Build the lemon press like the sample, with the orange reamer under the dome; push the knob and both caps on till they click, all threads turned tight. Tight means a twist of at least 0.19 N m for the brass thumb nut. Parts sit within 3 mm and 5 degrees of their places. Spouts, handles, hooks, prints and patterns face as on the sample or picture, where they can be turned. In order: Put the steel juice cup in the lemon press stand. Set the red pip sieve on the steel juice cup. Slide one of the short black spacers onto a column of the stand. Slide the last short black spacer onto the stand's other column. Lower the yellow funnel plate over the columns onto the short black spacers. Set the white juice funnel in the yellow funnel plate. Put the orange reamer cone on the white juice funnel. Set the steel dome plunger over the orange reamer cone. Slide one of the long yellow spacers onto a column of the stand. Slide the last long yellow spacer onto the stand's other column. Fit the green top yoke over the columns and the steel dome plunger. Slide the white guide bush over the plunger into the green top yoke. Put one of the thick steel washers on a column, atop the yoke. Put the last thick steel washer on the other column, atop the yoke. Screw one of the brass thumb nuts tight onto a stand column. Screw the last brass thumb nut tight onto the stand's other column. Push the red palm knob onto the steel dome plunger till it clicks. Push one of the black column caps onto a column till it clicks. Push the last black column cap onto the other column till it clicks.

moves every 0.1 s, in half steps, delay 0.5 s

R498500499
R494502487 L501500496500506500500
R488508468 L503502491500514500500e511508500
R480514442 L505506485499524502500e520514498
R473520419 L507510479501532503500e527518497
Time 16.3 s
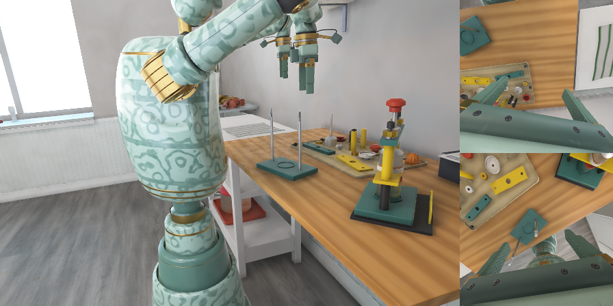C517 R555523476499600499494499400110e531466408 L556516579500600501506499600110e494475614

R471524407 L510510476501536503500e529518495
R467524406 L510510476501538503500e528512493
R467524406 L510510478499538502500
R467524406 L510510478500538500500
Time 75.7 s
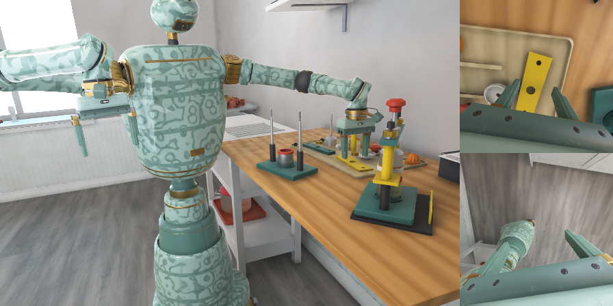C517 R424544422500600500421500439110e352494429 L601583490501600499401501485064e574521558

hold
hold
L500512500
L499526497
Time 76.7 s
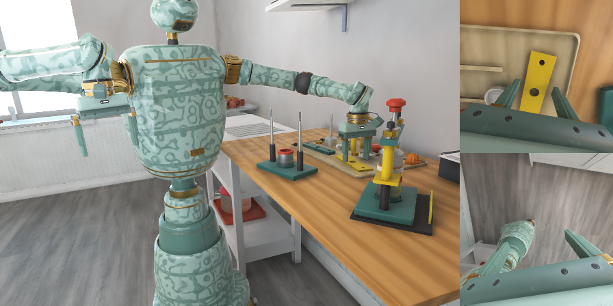C517 R424544422500600500421500439110e352494429 L602587490501600500401501487064e574523557

L500500500502500501460
L499498502500500500460
L499498502500500500490
L500498500500500500490
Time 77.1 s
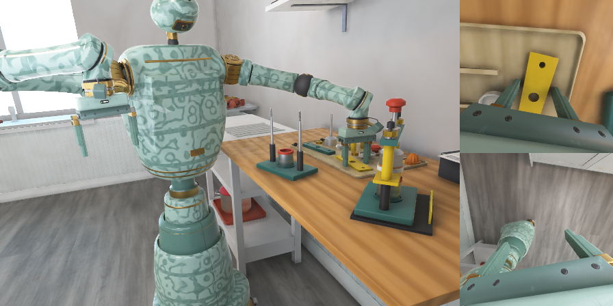C517 R424544422500600500421500439110e352494429 L602590490501600500401501487064e573524557

L500498500500500500490
hold
hold
hold
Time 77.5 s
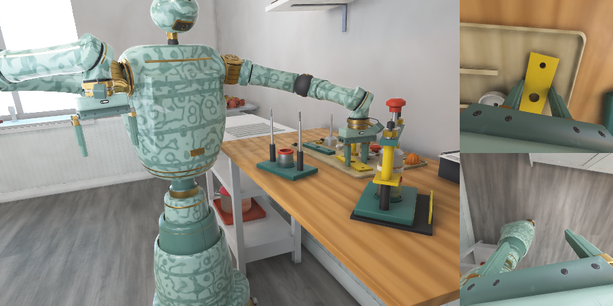C517 R424544422500600500421500439110e352494429 L602590490501600500401501487048e573524556

hold
L497476501
L493454502
L471436505500494500500e509464522
L444428510500486500500
L430424513500482500500
L428428513500482500500
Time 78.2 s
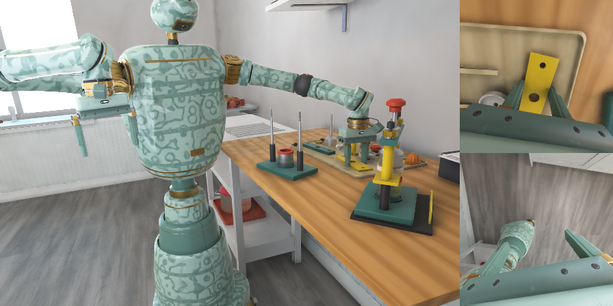C517 R424544422500600500421500439110e352494429 L601588490501600500401501487048e574523556

L426430512502484501500
L426428512501484503500
L426426512501482503500
L425428514501482503500
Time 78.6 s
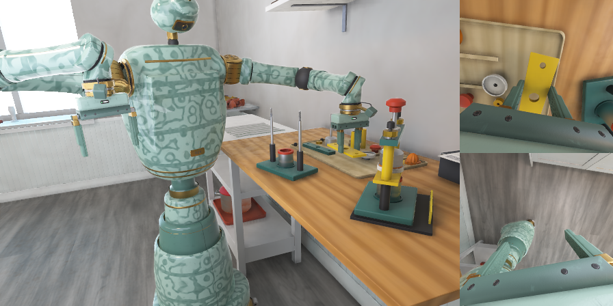C517 R424544422500600500421500439110e352494429 L592573492502600499402502479048e575515563

L425428514502482501500
L426428512502482501500
L426428512499482502500
L424430512499482502500
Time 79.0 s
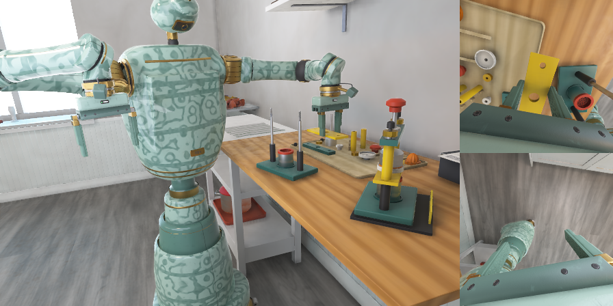C517 R424544422500600500421500439110e352494429 L576558494502600499406501466048e576508567

L422436505502484501500
L421448496502486501500
L433472487
L449492482501496503500
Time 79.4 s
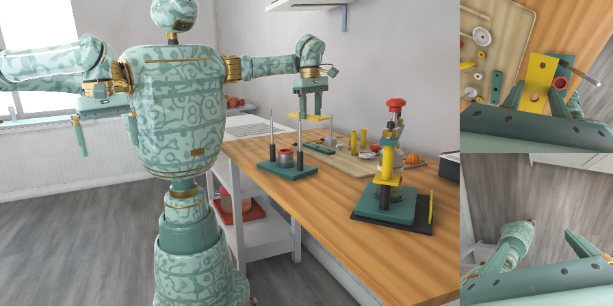C517 R424544422500600500421500439110e352494429 L561543497502600499411501454048e576499567

L469502485
L484502492
hold
L498500499
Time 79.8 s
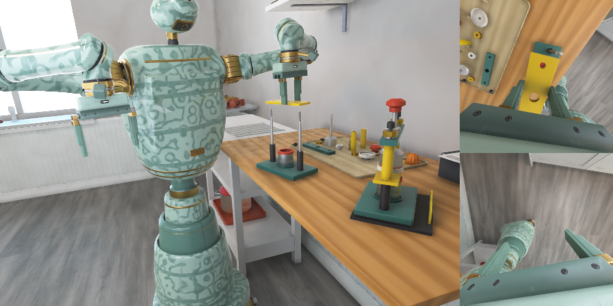C517 R423544422500600500421500439110e352494429 L545533496502600499416501446048e576491560

hold
L500498500
hold
hold
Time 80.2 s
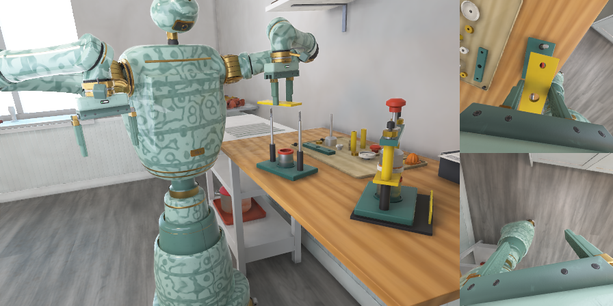C517 R424544422500600500421500439110e352494429 L541533494501600500417500445048e575490556

hold
L512500483
L523504466
L520512467500498500500
L511518481
L505522493
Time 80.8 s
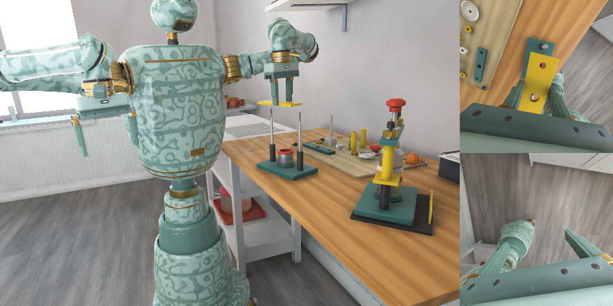C517 R424544422500600500421500439110e352494429 L541533494501600499417500445048e575490556

L503526499
L500536500
L500546500
L499556502
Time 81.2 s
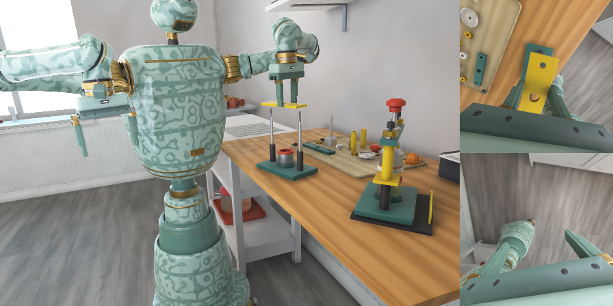C517 R424544422500600500421500439110e352494429 L544536488501600500417501444048e575492552

L499562502
L499574502
L500584500
L500572500
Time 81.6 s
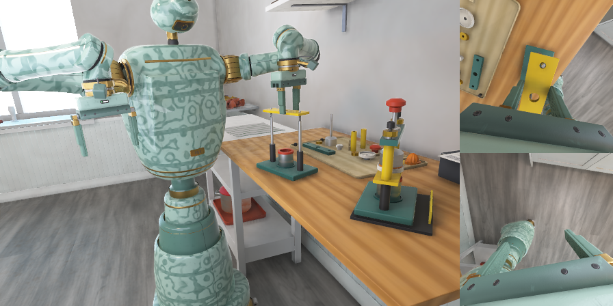C517 R424544422500600500421500439110e352494429 L545543487501600499417501444048e576497552

L499550502
L499534502
L500524500
L500512500
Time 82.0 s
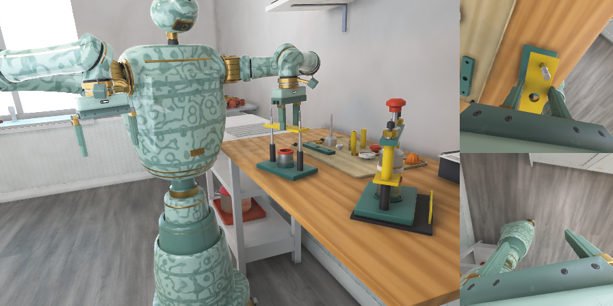C517 R424544422500600500421500439110e352494429 L545558487501600500417501444048e576507552

hold
hold
L499502502499500497510
hold
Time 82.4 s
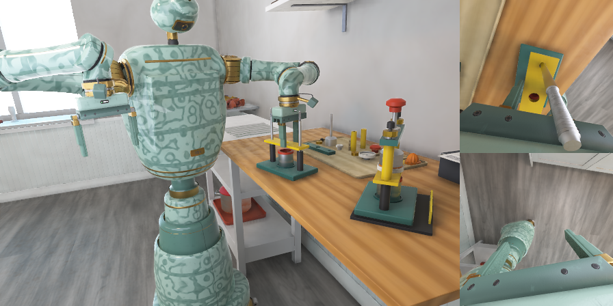C517 R424544422500600500421500439110e352494429 L545569487501600499417501444048e575513553

hold
L500498500500500500500
L500494500
L507478505
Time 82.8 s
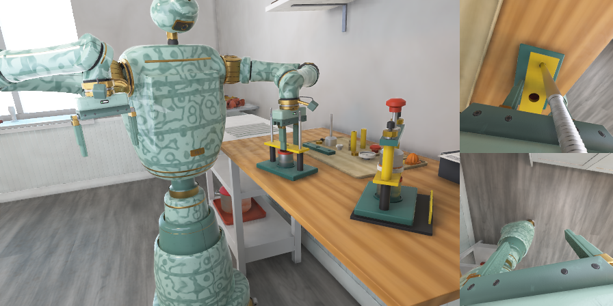C517 R424544422500600500421500439110e352494429 L545570487501600499417501444055e575513553

L521460514500500500513
L544450530
L570452543
L589470542
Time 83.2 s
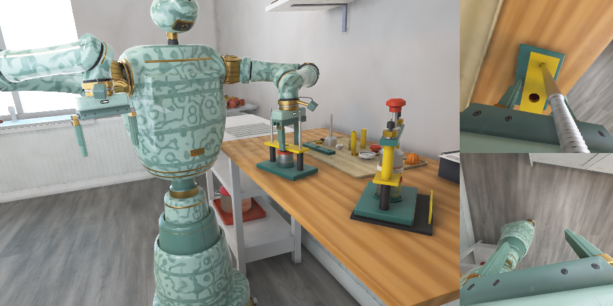C517 R424544422500600500421500439110e352494429 L545570487502600499417501444058e575513553

L600494535
L603516526
L602530519500498500500
L601538514
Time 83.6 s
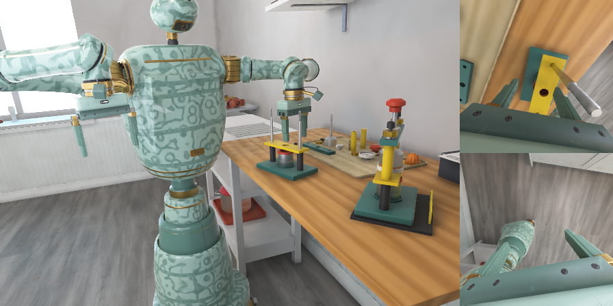C517 R424544422500600500421500439110e352494429 L554560493502600499417501444071e576508562

L602542512e499512504
L600544510499498497500
L600542510
L599542509
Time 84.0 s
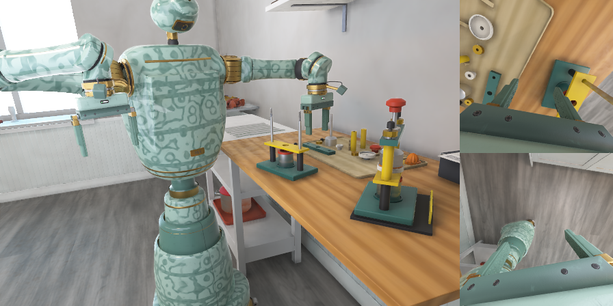C517 R424544422500600500421500439110e352494429 L576562499501600500417500444071e576509572

L594540510
L578534508
L557524505499498497500
L535516502
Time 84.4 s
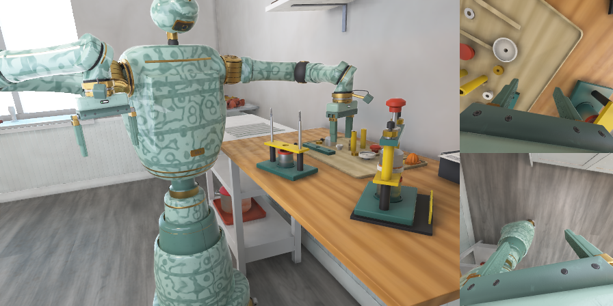C517 R424544422500600500421500439110e352494429 L598571502501600500418501443071e575512571

L517508500
L507502498501500498500
hold
hold
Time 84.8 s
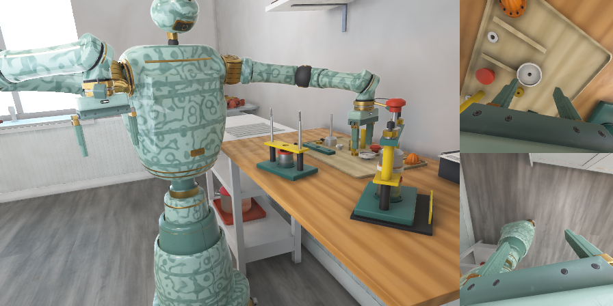C517 R424544422500600500421500439110e352494429 L615579504501600500418501442071e575516565

hold
hold
hold
L500514500
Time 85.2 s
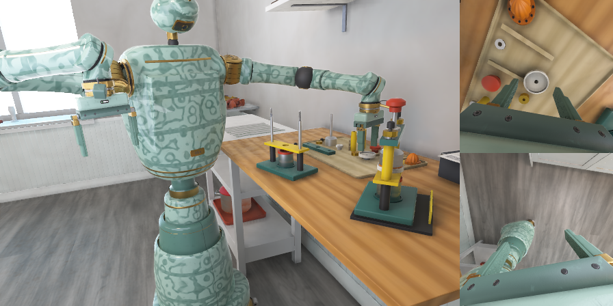C517 R424544422500600500421500439110e352494429 L617580504501600500418501442071e575517563

L500528500
L498532499
L499526502
L499514502500500500500
hold
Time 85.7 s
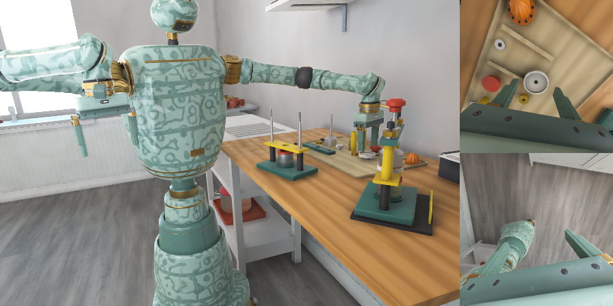C517 R424544422500600500421500439110e352494429 L617581504502600500418502442071e575517563

hold
L500498500500500500494
hold
L500498500500500500494
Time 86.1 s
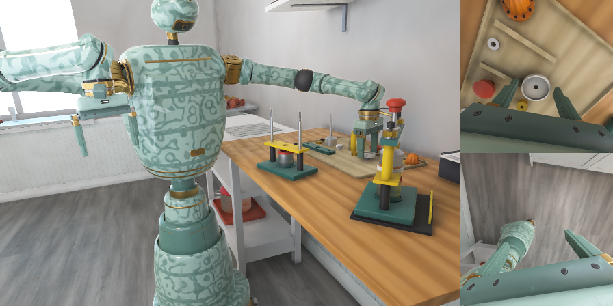C517 R424544422500600500421500439110e352494429 L617586504502600500418501442071e575519562

hold
L497500501500500500494
hold
L499500502500500500494
hold
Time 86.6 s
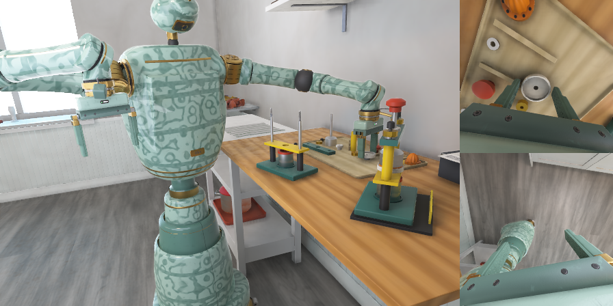C517 R424544422500600500421500439110e352494429 L617586504501600500418501442059e575519562

hold
L500500500
hold
hold
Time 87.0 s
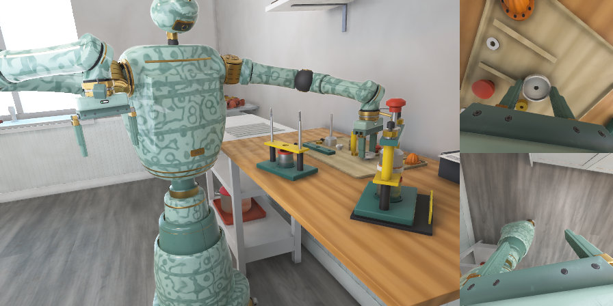C517 R424544422500600500421500439110e352494429 L617586504502600500418501442055e575519562

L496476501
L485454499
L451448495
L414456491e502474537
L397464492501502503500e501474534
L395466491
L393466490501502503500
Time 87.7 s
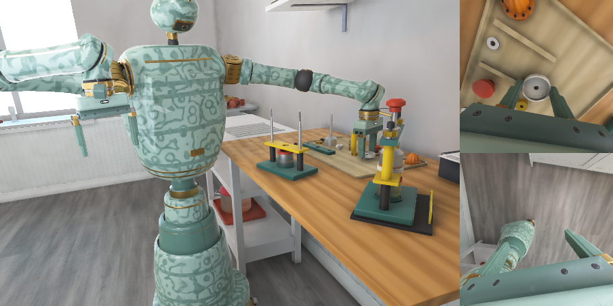C517 R424544422500600500421500439110e352494429 L616583504502600500418501442055e575518564

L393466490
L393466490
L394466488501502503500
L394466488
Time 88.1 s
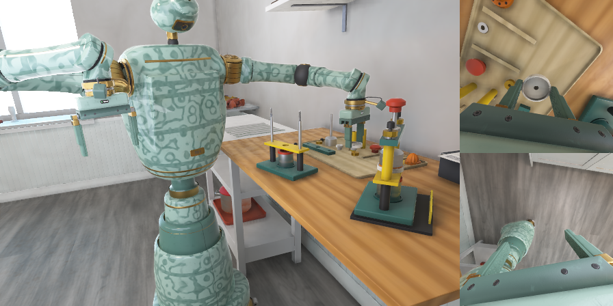C517 R424544422500600500421500439110e352494429 L599574502502600500418502443055e575513571

L392468488499502502500
L393472486
L398478481501502503500
L417490477
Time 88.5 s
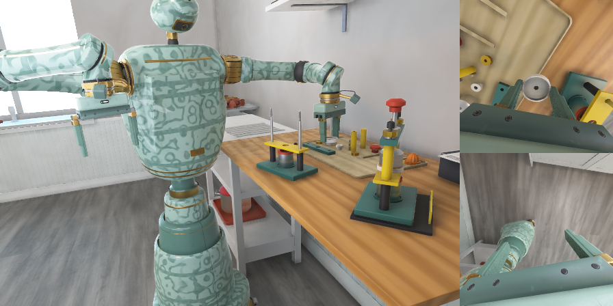C517 R424544422500600500421500439110e352494429 L576567500502600500418501443055e576510571

L439502474
L462506480
L480504491
L491502497
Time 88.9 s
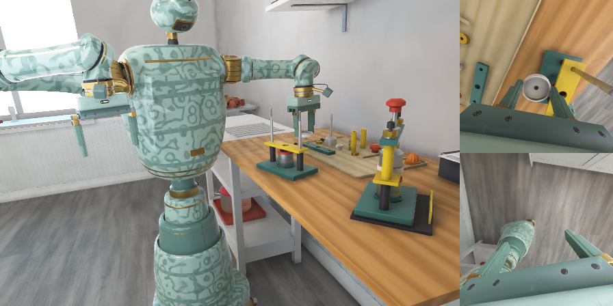C517 R424544422500600500421500439110e352494429 L554560496501600499417501444055e576507564

hold
hold
hold
hold
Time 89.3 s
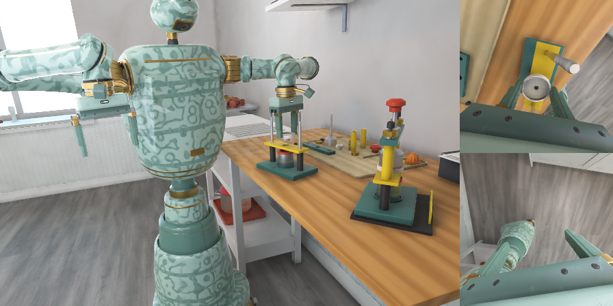C517 R424544422500600500421500439110e352494429 L542561492501600500417500445055e576508556

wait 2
L500502500
L500506500499500497500
L501510503
L501510503
L500510500
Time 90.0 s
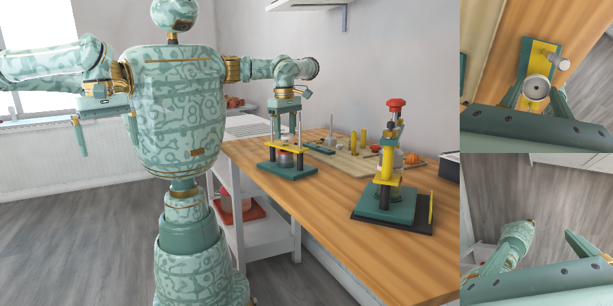C517 R424544422500600500421500439110e352494429 L542561491500600500417500445055e576508555

L500510500
L499510502
L499510502
L500510500498500499500
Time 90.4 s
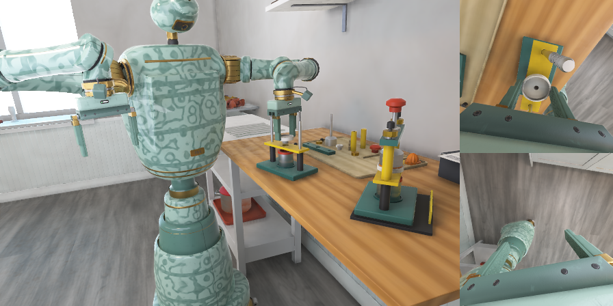C517 R424544422500600500421500439110e352494429 L542563492501600499417501445055e576509555

L500512500
L500512500
L500510500
hold
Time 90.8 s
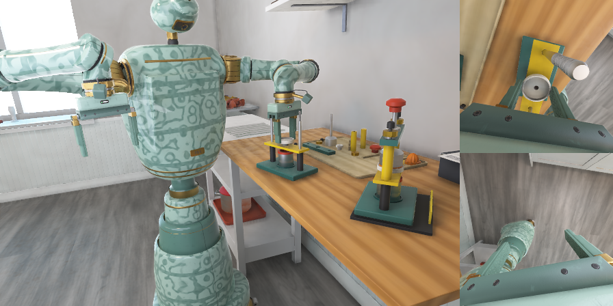C517 R424544422500600500421500439110e352494429 L542565492501600499417501445055e576510556

L500500500
hold
hold
L499500502
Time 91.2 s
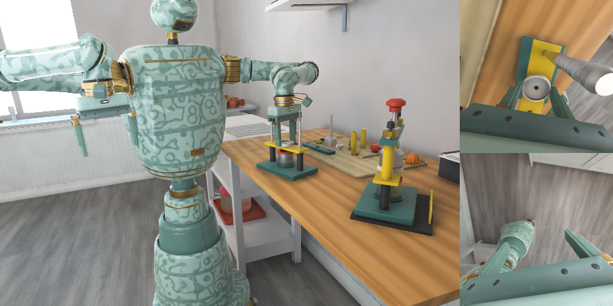C517 R424544422500600500421500439110e352494429 L542567491502600498417501445055e576512556

hold
hold
L499500502500500500510
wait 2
L501484503
L507460505500500500494
L528444512498498499500
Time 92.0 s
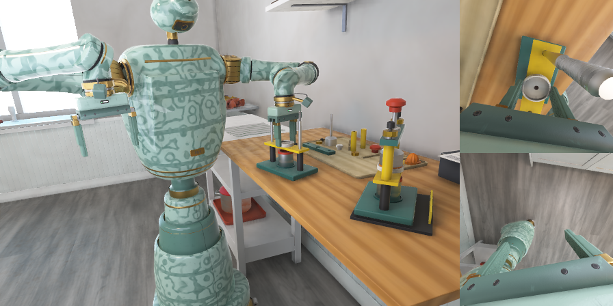C517 R424544422500600500421500439110e352494429 L542567492502600498417501445062e576512556

L557438520497496497494
L585452517493492495500
L602476504490488492495
L610498494487484489500
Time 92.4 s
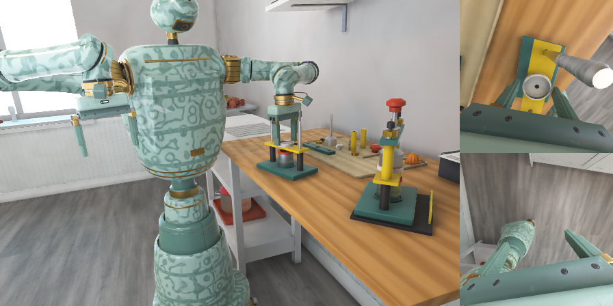C517 R424544422500600500421500439110e352494429 L543564492502600498417500445059e576510557

L612508488486482487500
L613512487486482487500
L613512485484482486500
L613512485484482484500
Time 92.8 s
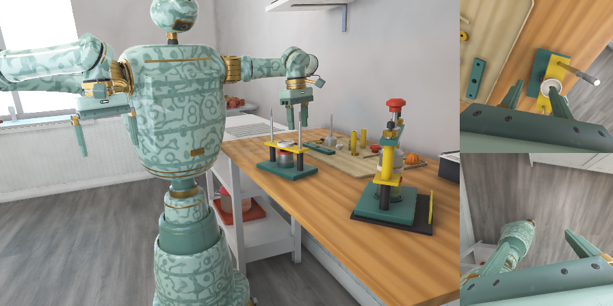C517 R424544422500600500421500439110e352494429 L559554495505600494420500440047e576505567

L615510487484480484500
L613510487487480483500
L613510487487482483500
L613512485487482483500
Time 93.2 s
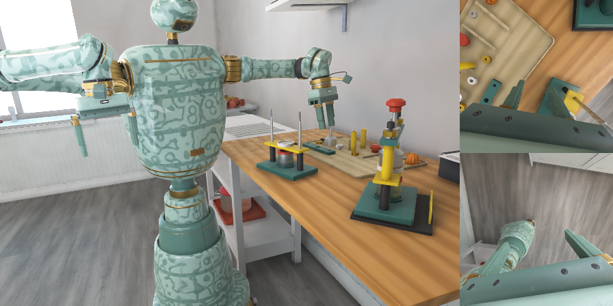C517 R424544422500600500421500439110e352494429 L584556492515598485428500430048e576508573

L613512485488482481500
L613510487488482481500
L613510487488482481500e501508460
L608520487490482481500
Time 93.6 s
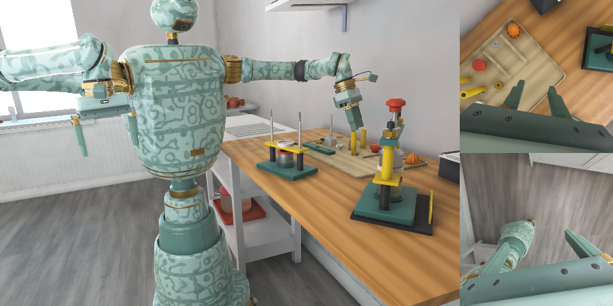C517 R424544422500600500421500439110e352494429 L608558490529593479439501421048e575511571

L598536488491484482500
L568552492495488485500
L534558495
L510546497498498495500
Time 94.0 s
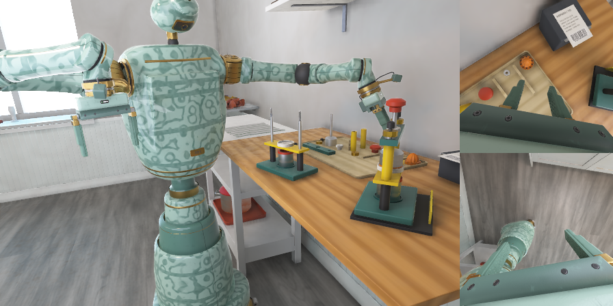C517 R424544422500600500421500439110e352494429 L633561487543587476450501413048e576513564

L501528498
L500514500
hold
hold
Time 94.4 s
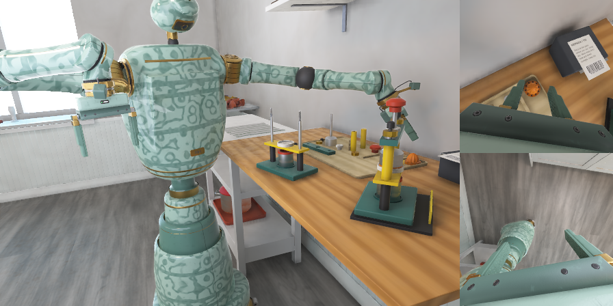C517 R424544422500600500421500439110e352493429 L648570486552582477458501409048e575518555

hold
hold
hold
L498502499
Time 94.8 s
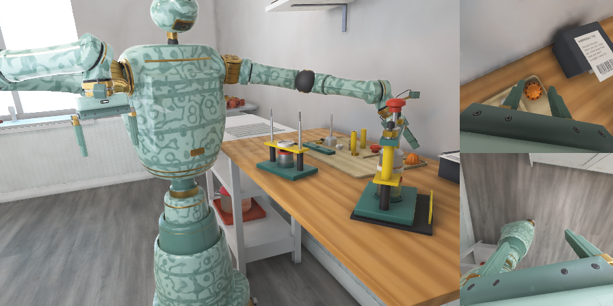C517 R424544422500600500421500439110e352493429 L648575486553581476458501409048e574520555

L501522498
L503544499
L503552499
L502544501
L499526502
hold
